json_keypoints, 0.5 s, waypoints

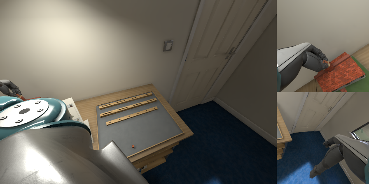R 429 -200 308, 0 0 -100, 100 0 0, 96, tips 15 -12 123, 21 106 124, 4 106 125. L -85 861 234, 4 5 -100, -36 -93 -6, 3, tips 15 -38 124, 24 -57 126, 6 -53 125. Base. Head 43 41. Camera 108 57 617, 55 51 -66, 68 -73 0
{"right": {"points": [428.6, -199.8, 428.5, 370.6, -199.8, 308.5, 486.6, -199.8, 308.5], "thumb": [15.0, -12.0, 123.1], "index": [21.2, 105.6, 124.3], "middle": [4.0, 106.3, 125.3]}, "left": {"points": [-90.1, 854.3, 353.3, -89.4, 850.0, 232.9, -81.3, 871.1, 234.3], "thumb": [15.0, -37.8, 124.4], "index": [23.8, -57.4, 125.8], "middle": [6.5, -53.4, 124.8]}, "base": [0.0, 0.0, 0.000], "head": [0.751, 0.722]}

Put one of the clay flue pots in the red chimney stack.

{"left": {"points": [-90.1, 854.2, 352.0, -90.6, 847.2, 231.3, -80.6, 873.5, 233.1], "thumb": [14.8, -35.2, 123.7], "index": [24.1, -60.0, 125.3], "middle": [6.4, -56.7, 124.7]}, "base": [-0.2, 0.1, 0.000], "head": [0.749, 0.722]}
